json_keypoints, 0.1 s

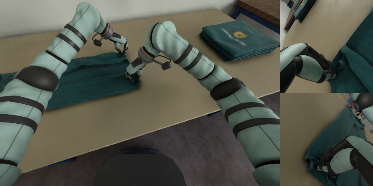R 516 24 16, 0 0 -100, -28 96 0, 0, tips 13 32 105, 18 43 106, 5 43 105. L 707 96 16, 7 2 -100, -28 96 0, 0, tips 13 -30 105, 18 -42 105, 4 -43 106. Base. Head 0 40. Camera 257 0 361, 49 0 -87, 0 -100 0
{"right": {"points": [516.2, 24.0, 135.7, 518.5, 14.7, 15.7, 513.0, 33.9, 15.7], "thumb": [12.7, 31.6, 105.4], "index": [18.2, 42.6, 105.7], "middle": [5.0, 42.8, 105.4]}, "left": {"points": [698.2, 92.9, 135.9, 703.8, 105.4, 16.2, 709.5, 85.9, 16.2], "thumb": [13.3, -29.6, 105.2], "index": [18.0, -41.9, 105.4], "middle": [4.4, -43.1, 105.9]}, "base": [0.0, 0.0, 0.000], "head": [0.000, 0.698]}

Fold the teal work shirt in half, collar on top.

{"right": {"points": [516.4, 24.3, 133.3, 518.5, 14.9, 13.3, 513.0, 34.1, 13.4], "thumb": [18.2, 69.9, 83.4], "index": [14.6, 17.7, 91.8], "middle": [4.5, 30.1, 98.5]}, "left": {"points": [698.6, 93.3, 133.4, 704.1, 105.5, 13.7, 709.6, 86.3, 13.7], "thumb": [17.8, -68.1, 83.4], "index": [14.7, -18.3, 91.3], "middle": [4.4, -30.3, 98.2]}, "base": [0.0, -0.1, 0.000]}
